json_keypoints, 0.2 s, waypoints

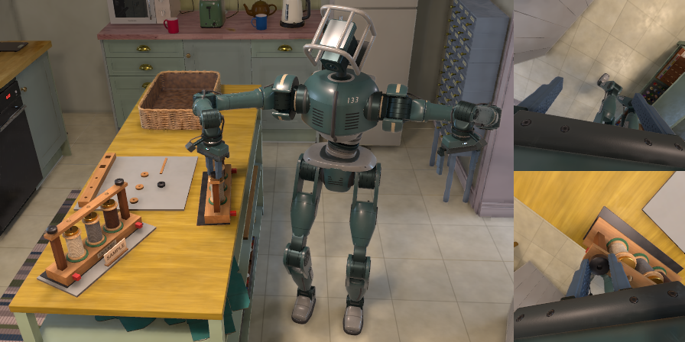R 491 -351 197, 1 0 -100, -40 -92 0, 29. L 288 441 219, 0 1 -100, 48 -87 -1, 110. Base. Camera 1982 285 1179, -81 -26 -52, -29 96 -3
{"right": {"points": [490.7, -351.1, 317.0, 501.2, -328.9, 197.0, 481.5, -373.4, 197.0]}, "left": {"points": [288.1, 440.0, 339.2, 320.0, 384.4, 218.7, 257.0, 498.1, 219.7]}, "base": [0.0, 0.0, 0.000]}

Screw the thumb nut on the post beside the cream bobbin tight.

{"right": {"points": [490.8, -350.8, 317.0, 506.0, -337.6, 197.0, 476.8, -364.6, 197.0]}, "left": {"points": [288.2, 440.0, 339.3, 320.1, 384.4, 218.8, 257.0, 498.1, 219.8]}, "base": [0.1, -0.1, 0.000]}
